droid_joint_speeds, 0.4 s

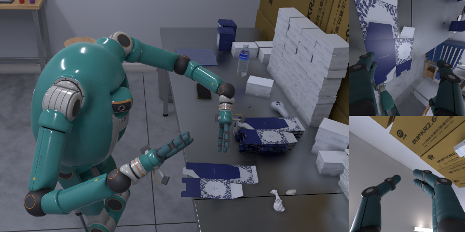R joints 4 41 20 124 -35 17 -40, 455 -331 1188, 74 43 52, -6 80 -59, 25, tips 0 -22 145, 12 21 146, -12 21 146. L joints 62 46 -48 85 -85 57 -42, 549 58 889, 14 -68 -72, 14 -70 70, 126, tips 0 75 145, 12 -74 147, -12 -74 147. Torso joints 475. Base. Camera 623 -1270 1894, -18 82 -55, 97 24 4

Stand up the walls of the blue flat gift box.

[0.01, 0.00, -0.01, -0.01, 0.00, -0.01, 0.00, 0.80, 0.000, 0.000, 0.000, 0.000, 0.000, 0.000, 0.000, 0.000, 0.000, 0.00, -0.01, 0.00, -0.02, 0.01, 0.01, -0.02, 0.00, 0.000, 0.000, 0.000, 0.000, 0.000, 0.000, 0.000, 0.000, 0.000, 0.000, -0.101, -0.013, 0.006]
